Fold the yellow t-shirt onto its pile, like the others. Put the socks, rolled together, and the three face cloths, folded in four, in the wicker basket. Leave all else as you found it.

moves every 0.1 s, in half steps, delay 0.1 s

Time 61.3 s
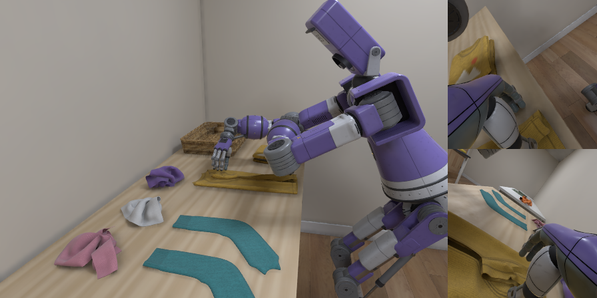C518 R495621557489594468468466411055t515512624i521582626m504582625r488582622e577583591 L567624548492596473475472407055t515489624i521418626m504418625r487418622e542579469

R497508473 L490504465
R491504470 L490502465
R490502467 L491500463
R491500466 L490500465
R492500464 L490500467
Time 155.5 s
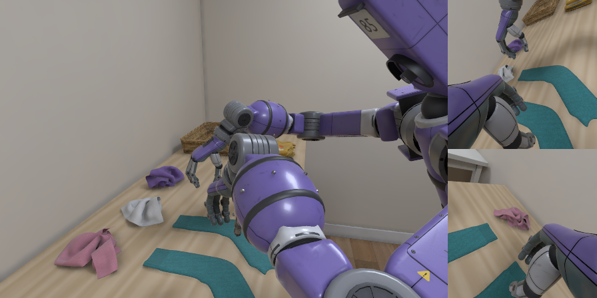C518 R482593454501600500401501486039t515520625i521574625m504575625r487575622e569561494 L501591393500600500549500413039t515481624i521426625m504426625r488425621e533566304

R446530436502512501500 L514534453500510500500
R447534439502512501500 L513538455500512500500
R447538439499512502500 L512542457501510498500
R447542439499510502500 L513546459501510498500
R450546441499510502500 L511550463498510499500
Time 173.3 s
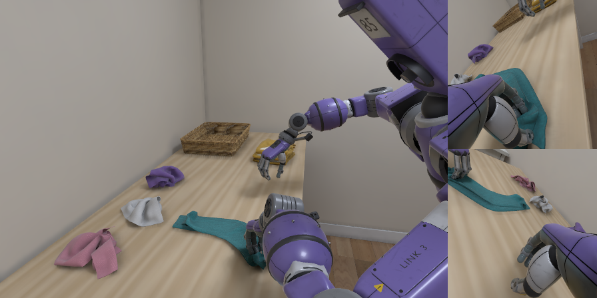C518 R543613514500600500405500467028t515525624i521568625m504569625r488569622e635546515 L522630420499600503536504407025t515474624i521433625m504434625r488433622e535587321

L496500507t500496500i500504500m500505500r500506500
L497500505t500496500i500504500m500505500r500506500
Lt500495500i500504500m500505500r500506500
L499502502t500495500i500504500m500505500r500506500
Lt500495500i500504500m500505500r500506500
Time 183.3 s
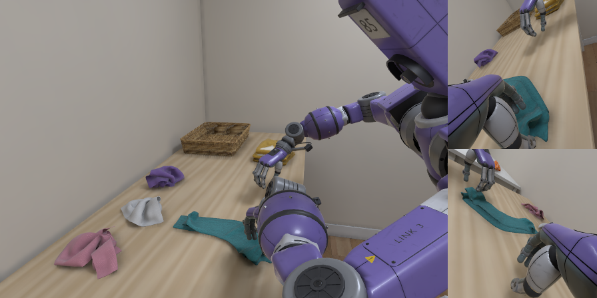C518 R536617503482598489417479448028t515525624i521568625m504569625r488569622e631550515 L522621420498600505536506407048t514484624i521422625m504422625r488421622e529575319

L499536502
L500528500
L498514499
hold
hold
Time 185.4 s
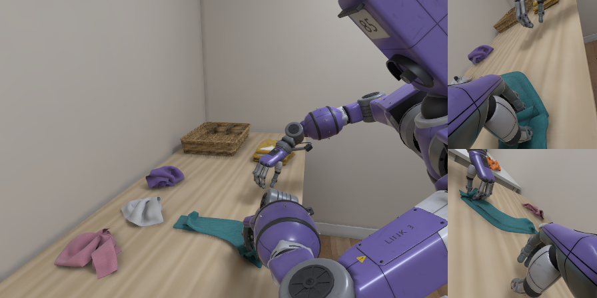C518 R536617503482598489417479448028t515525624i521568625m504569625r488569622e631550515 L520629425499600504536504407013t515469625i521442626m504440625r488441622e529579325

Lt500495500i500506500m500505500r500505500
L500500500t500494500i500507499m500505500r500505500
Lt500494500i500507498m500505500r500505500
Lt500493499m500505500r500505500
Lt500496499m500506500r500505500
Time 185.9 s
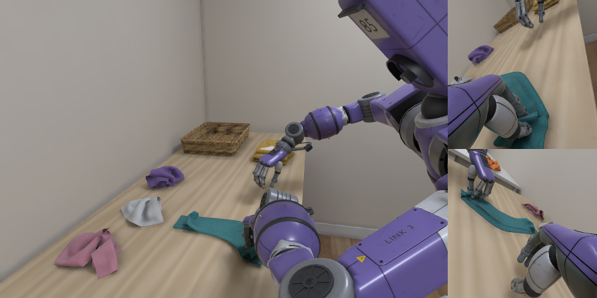C518 R536617503482598489417479448028t515525624i521568625m504569625r488569622e631550515 L520629425499600504536504407002t515466626i521449626m504447626r488449622e529579325

Li500502499m500506499
Lt500488497i499505498m500502498
Lt501481494i499509497m500503497
Lt502476491i498512495m500505496
Lt502478492
Li499513495m501506497
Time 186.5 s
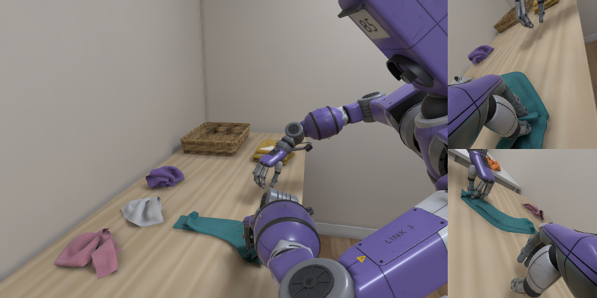C518 R536617503482598489417479448028t515525624i521568625m504569625r488569622e631550515 L520629425499600504536504407001t515464625i521448626m504448626r488453622e529579325

hold
hold
hold
L500498500498500499500
L499494502494500499500
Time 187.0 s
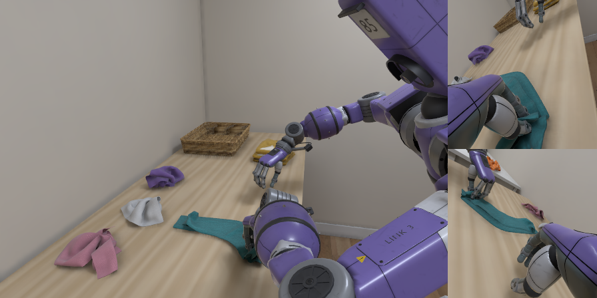C518 R536617503482598489417479448028t515525624i521568625m504569625r488569622e631550515 L520629425499600504536504407001t515464625i522448626m504448626r488453622e529579325

L500488504490500497500
L498480508485500494500
L495476509481500492500
L494476515478500490500
L493478517475500491500
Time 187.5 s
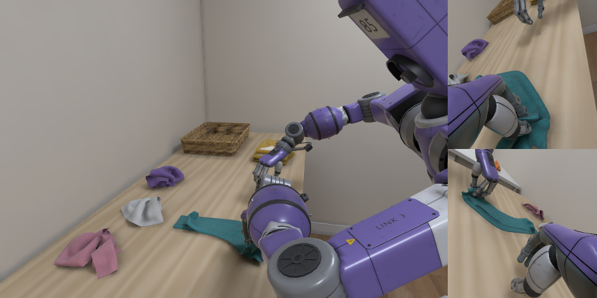C518 R536617503482598489417479448028t515525624i521568625m504569625r488569622e631550515 L520625426503600492536491407001t515464625i522448626m504448626r488453622e526575331

L492482523475500491500
L491486525479500493500
L490490526483500493500
L490494526489500496500
L490498526500500500500
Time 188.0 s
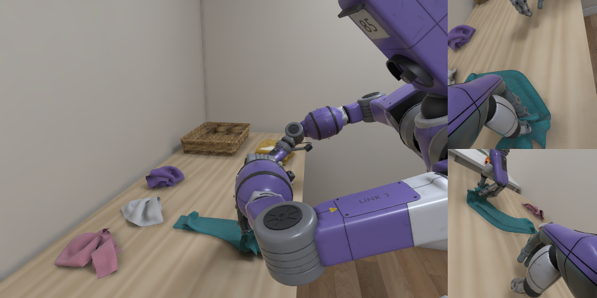C518 R536617503482598489417479448028t515525624i521568625m504569625r488569622e631550515 L518621431511596473535471411001t515464625i522449626m504448626r488453622e522568346

L491504525511500506500
L492508519520500509500
L492508514522500510500
L494510511525500509500
L498512508525500509500
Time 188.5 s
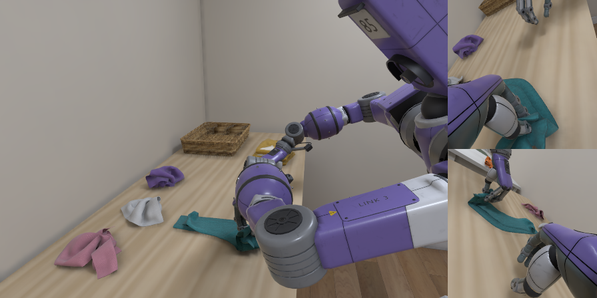C518 R536617503482598489417479448028t515525624i521568625m504569625r488569622e631550515 L515623437506599485536484408001t515464625i522448626m504448626r488453622e523571347

L500512504526500510500
L499510502525500509500
L500512500525500509500e514524462
L501514498523500508500e515524465
L501512498520500509500e515522469
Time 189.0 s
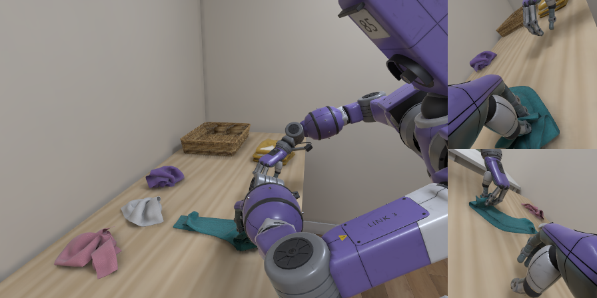C518 R536617503482598489417479448028t515525624i521568625m504569625r488569622e631550515 L515625439497600508536508407001t515464625i522448626m504448626r488453622e526577338

L501508498515500506500e512520477
hold
hold
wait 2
Lt499497499i499497501m500496500r500496500
hold
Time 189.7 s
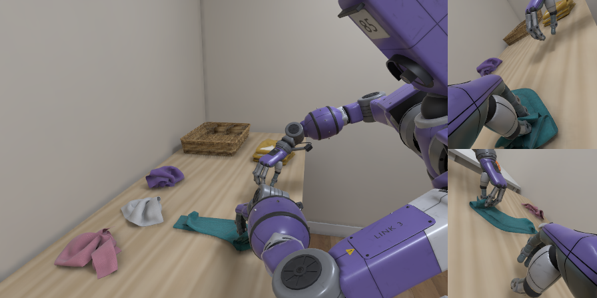C518 R536617503482598489417479448028t515525624i521568625m504569625r488569622e631550515 L515627439494599516536517408001t515464625i522448626m504448626r488453622e528581333

Li499495501m501496500
Li499495501m501495501r500493503
Li499494501m500495501r500492503
Li499492501m500495501r501492503
Li499492501m500495501r501494501
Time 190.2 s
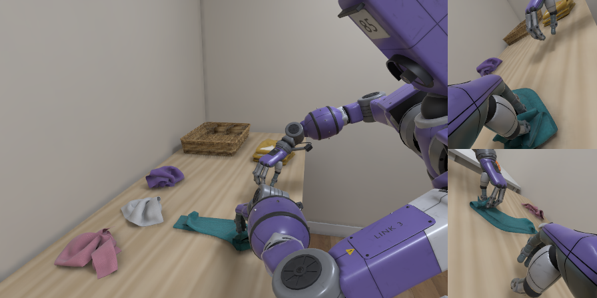C518 R536617503482598489417479448028t515525624i521568625m504569625r488569622e631550515 L515627439494599516536517408006t514462625i520441628m505441627r488444624e528581333

Li500492501m500495501r501494501
Li500492501m500495501r501494501
Li500492501m500495501r501494501
Li500492500m500495500r500494501
Lm500495500r500495500
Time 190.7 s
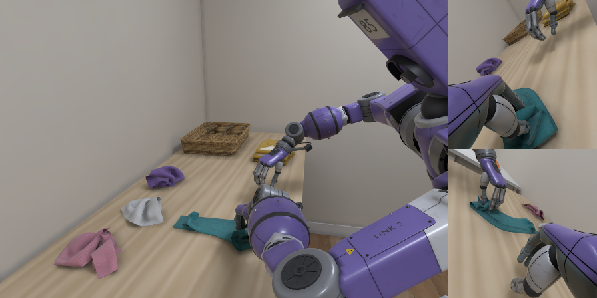C518 R536617503482598489417479448028t515525624i521568625m504569625r488569622e631550515 L515627439494599516536517408016t514461624i520427629m505433628r489434626e528581333

Lm500495500r500495500
Lm500494501r500495500
Li500496500m500494501r500494500
Lm500494500r500494500
L499502502502500501500m500495500r500494500
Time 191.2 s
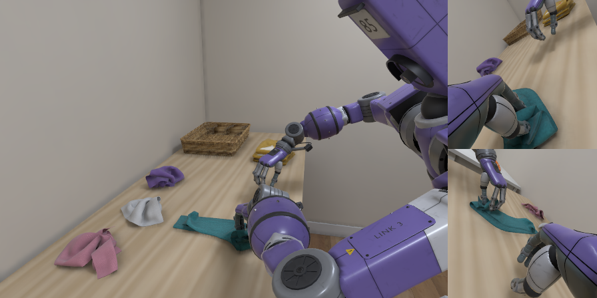C518 R536617503482598489417479448028t515525624i521568625m504569625r488569622e631550515 L515627439494599516536517408020t514461624i520426629m505424629r489426627e528581333

L498504508505500503500m500495500r499494500
L496504511505500503500i500496500m500494500r499494500
L494502515505500503500m500494500r499495499
L493500517t500499500i500496500m500494500r500495499
L493500517504500500500i500496500m500495500r500495499
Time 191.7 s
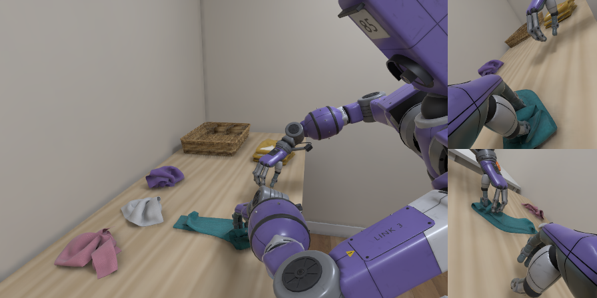C518 R536617503482598489417479448028t515525624i521568625m504569625r488569622e631550515 L514627441492598519536521409027t514461624i520423629m505415629r488416626e529583334

L493500517i500496500m500495499r500494499
L493502517502500501500i500496500m500495499r500494499
L492500519502500501500i500496500m500495499r500494499
L495498518i500496500m500494499r500494499
L495498513502500501500i500495500m500495499r500494499
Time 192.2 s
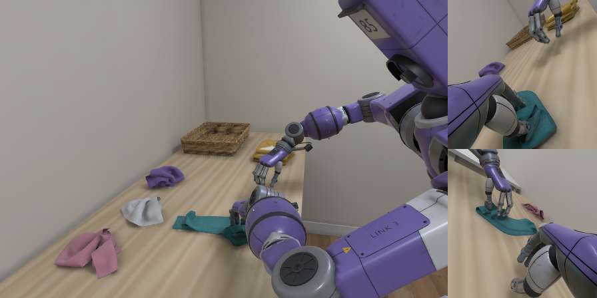C518 R536617503482598489417479448028t515525624i521568625m504569625r488569622e631550515 L512627445492597522535523409033t514460624i520417629m505407628r488408625e529583338

L497498510i500495500m500495499r500494499
Li500495500m499495499r499495498
L499500502i501494499m499495499r499495498
Li501494499m500495499r499495498
Lt500499499i501492498m500497499r500497499
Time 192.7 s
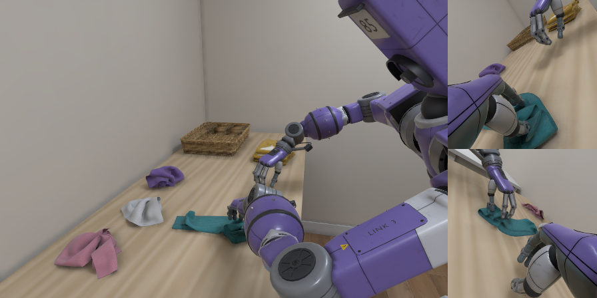C518 R536617503482598489417479448028t515525624i521568625m504569625r488569622e631550515 L511627448491597522535524409041t514460624i520410628m504399626r488399622e529583340

Li500493498
Li500496499
Lt500499500i500496499
Lt500499500
L501500498i500496499
L501502494
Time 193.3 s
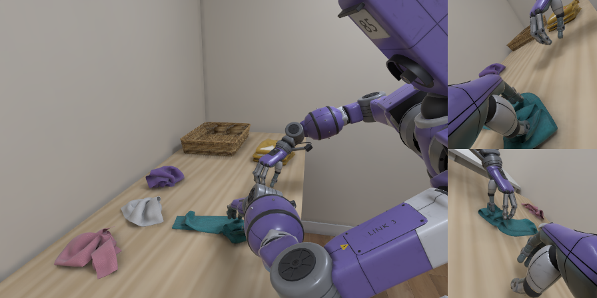C518 R536617503482598489417479448028t515525624i521568625m504569625r488569622e631550515 L511627448491597522535524409044t514459624i521403627m504396625r487396622e529583340

L505502487
L508502481502500501500i500496499
L511500476
L509500475504500502500
L509500475506500501500
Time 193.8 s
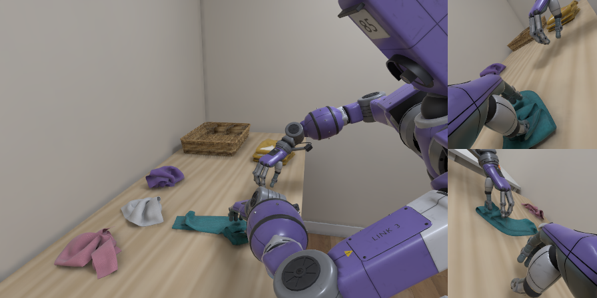C518 R536617503482598489417479448028t515525624i521568625m504569625r488569622e631550515 L513627444491597523535525410046t514458623i521398625m504396625r487396622e530584336

L510502474506500501500
L509502475506500501500
L507500483505500503500
L506500489504500502500
hold
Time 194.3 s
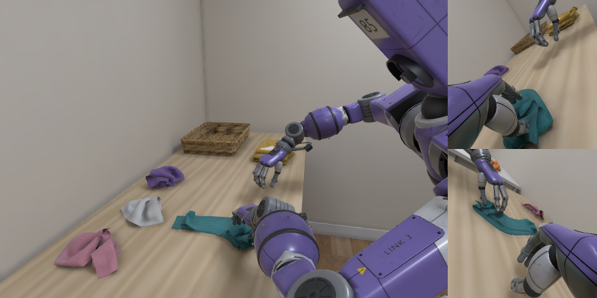C518 R536617503482598489417479448028t515525624i521568625m504569625r488569622e631550515 L515627438489595528535530411046t514458623i521397625m504396625r487396622e532587328

hold
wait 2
L499496502
L498492504498500499500
L495490509496500498500
L495492513496500498500
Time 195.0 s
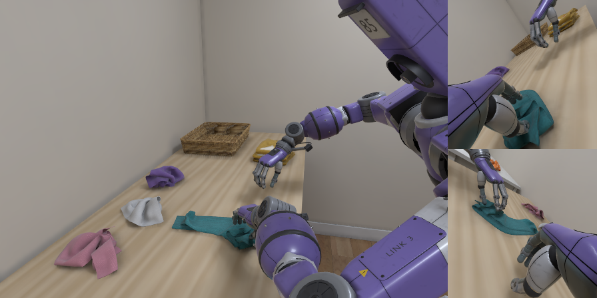C518 R536617503482598489417479448028t515525624i521568625m504569625r488569622e631550515 L515626438489595528535530411046t514458623i521397625m504396625r487396622e532586328

L493494517496500498500
L492498519496500498500
L492498519e489488524
L494500519497500501500
L491498520496500500500
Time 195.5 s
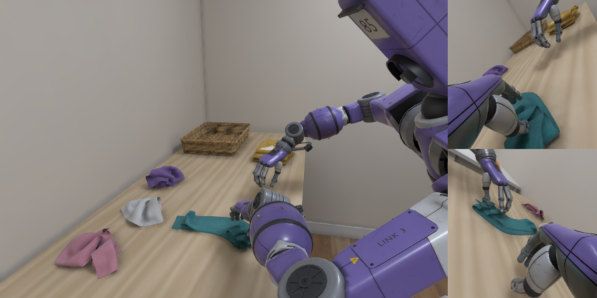C518 R536617503482598489417479448028t515525624i521568625m504569625r488569622e631550515 L514625442491596525535527410046t514458623i521397625m504396625r487396622e530584333

L491500520
L491500520496500498500
L492500519496500498500
L494500519496500498500
L494500519496500498500
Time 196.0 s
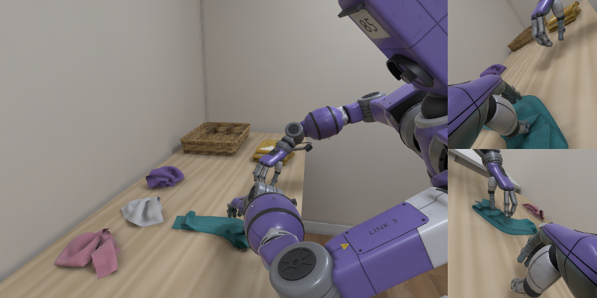C518 R536617503482598489417479448028t515525624i521568625m504569625r488569622e631550515 L511625447492597522535524409046t514458623i521397625m504396625r487396622e528582339

L494500515496500500500
L496500511
L497500505
hold
hold
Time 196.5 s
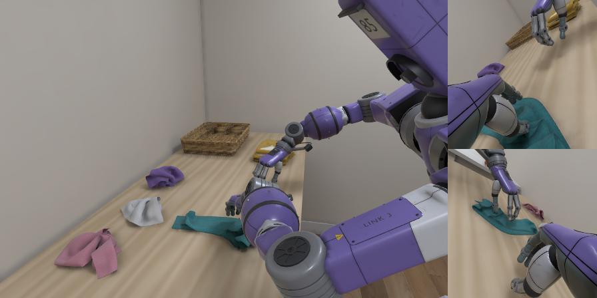C518 R536617503482598489417479448028t515525624i521568625m504569625r488569622e631550515 L510625450492598519535521409046t514458623i521397625m504396625r487396622e527581344

hold
L499490502
L499480502
L505472491502500501500
L511474476504500500500
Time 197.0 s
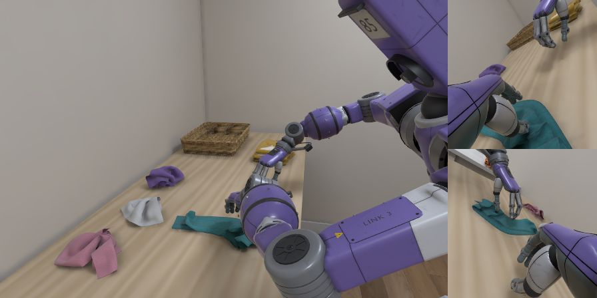C518 R536617503482598489417479448028t515525624i521568625m504569625r488569622e631550515 L510623451492598520535521409046t514458623i521397625m504396625r487396622e527580344

L514480462508500502500
L518488455508500502500
L520494452508500502500
L519498453510500503500
L520502452510500503500
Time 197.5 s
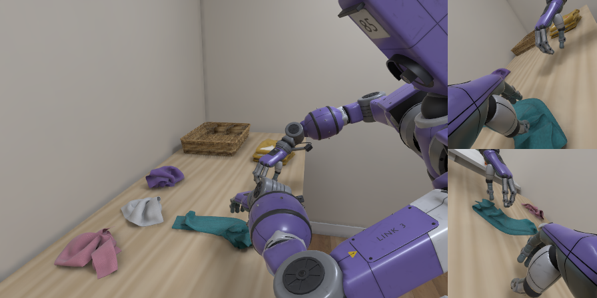C518 R536617503482598489417479448028t515525624i521568625m504569625r488569622e631550515 L514618440490596526535528411046t514458623i521397625m504396625r487396622e528581332

L520504452510500503500e522508439
L520508452511500504500
L519514453511500504500
L516522459510500503500
L512530466509500505500
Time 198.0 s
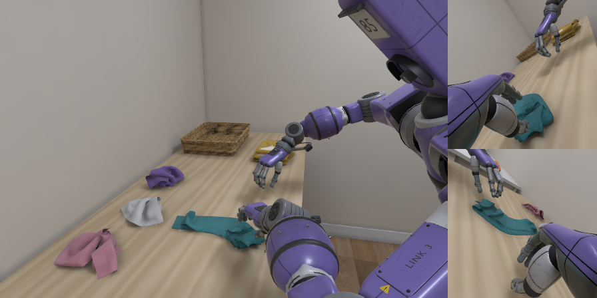C518 R536617503482598489417479448028t515525624i521568625m504569625r488569622e631550515 L519620428486592536534538414046t514458623i521397625m504396625r487396622e535585316

L507532479
L503526490504500502500
L501516498
hold
hold
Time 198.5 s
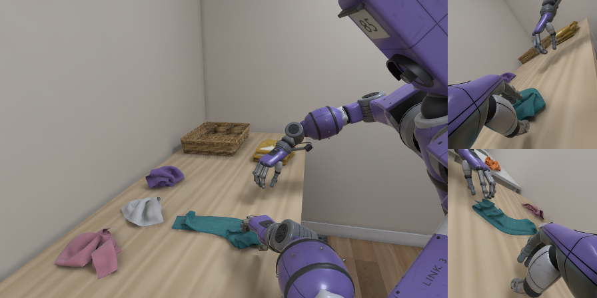C518 R536617503482598489417479448028t515525624i521568625m504569625r488569622e631550515 L520626424484590540533543416046t514458623i521397625m504396625r487396622e542589310

hold
L499498506t501533501i500518500m500519500r500519500
L495496513
L493496521498500499500i500513499
L490496526495500497500i500503499
L489496528493500496500
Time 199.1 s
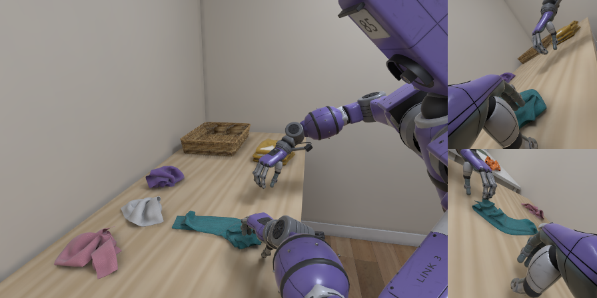C518 R536617503482598489417479448028t515525624i521568625m504569625r488569622e631550515 L519626428485591539533542415060t515490625i521415625m504415625r488415622e540589313

L490496531490500497500
L490498531487500495500
L490500531481500492500
L490508526475500491500
L491516520474500490500e468470553
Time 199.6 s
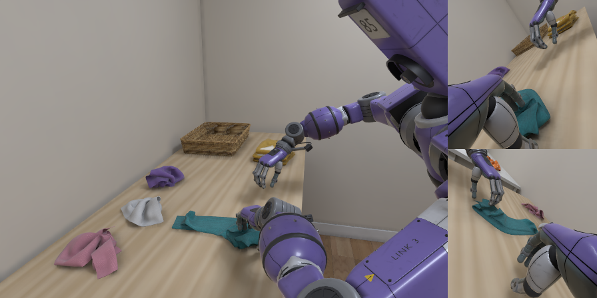C518 R536617503482598489417479448028t515525624i521568625m504569625r488569622e631550515 L517626435490596527535529411060t515491624i521416625m504415625r487415622e533586324

L493518512477500492500e477474542
L497514505485500494500e485484528
L499508502490500497500
hold
L500500500500500500500
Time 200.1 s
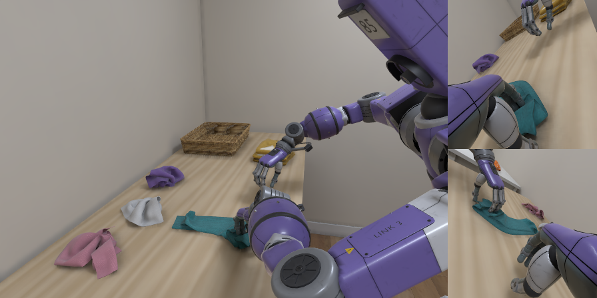C518 R536617503482598489417479448028t515525624i521568625m504569625r488569622e631550515 L516629437495599512536513408060t515491624i521416625m504415625r487415622e528581333

hold
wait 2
L498500504t500495500i500505500m500505500r500505500
L497500505
L497498505502500501500i500505500m500505500r500505500
L499498506t500496500i500505500m500505500r500505500
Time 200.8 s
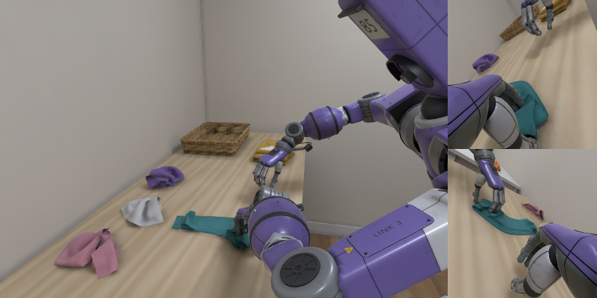C518 R536617503482598489417479448028t515525624i521568625m504569625r488569622e631550515 L516629437495599512536513408054t515488624i521419625m504419625r488419622e528581334

L499500506504500502500t500496500i500505500m500505500r500505500
L499500506t500496500i500505500m500505500r500505500
L497500505504500500500t500496500i500504500m500505500r500505500
L497500505t500496500i500504500m500505500r500505500
L497502505t500496500i500504500m500505500r500505500
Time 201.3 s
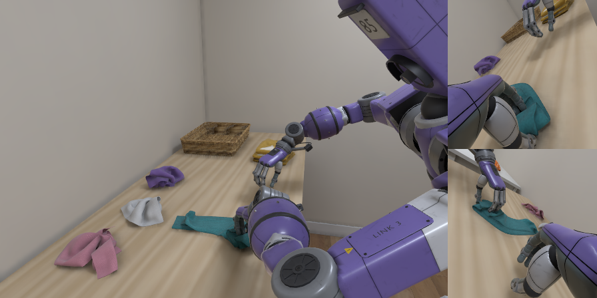C518 R536617503482598489417479448028t515525624i521568625m504569625r488569622e631550515 L515629439494599515536516408041t515482624i521426625m504426625r488426622e528582334

L498500508t500496500i500504500m500505500r500505500
L498498508494500499500t500495500i500504500m500505500r500505500
L498496508489500496500t500495500i500504500m500505500r500505500
L497494510485500494500t500495500i500504500m500505500r500505500
L495494509481500492500t500495500i500504500m500505500r500505500
